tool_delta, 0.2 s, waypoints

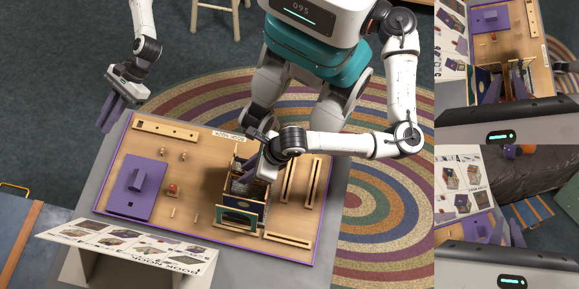R -343 1337 784, -53 67 -52, -69 0 72, 18. L 49 1396 661, -41 90 10, 24 0 97, 30. Base. Camera 1550, -2 88 48, 100 2 0

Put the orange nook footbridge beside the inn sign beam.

R500500500500500500500 L500500500500500500501 B500500500
